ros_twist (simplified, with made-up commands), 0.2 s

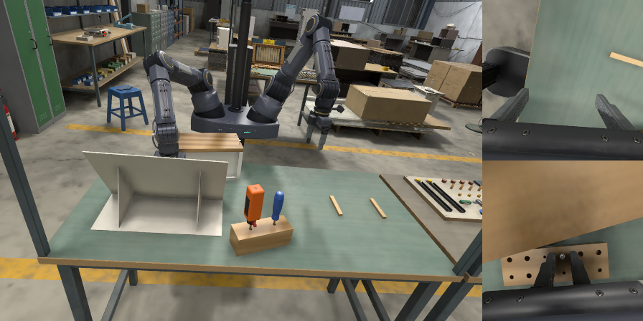R 543 -254 53, -27 1 -96, 1 100 0, 22. L 408 329 202, 0 0 -100, 98 19 0, 104. Base. Camera 1474 -74 682, -87 8 -49, 3 99 11

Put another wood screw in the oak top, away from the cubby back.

right_twist: {linear: {x: -0.002, y: -0.001, z: -0.019}, angular: {x: 0.00, y: 0.00, z: 0.00}}
right_gripper: {position: 0.022}
left_twist: {linear: {x: 0.000, y: 0.000, z: 0.000}, angular: {x: 0.00, y: 0.00, z: 0.00}}
left_gripper: {position: 0.104}
cmd_vel: {linear: {x: 0.000, y: 0.000}, angular: {z: 0.00}}
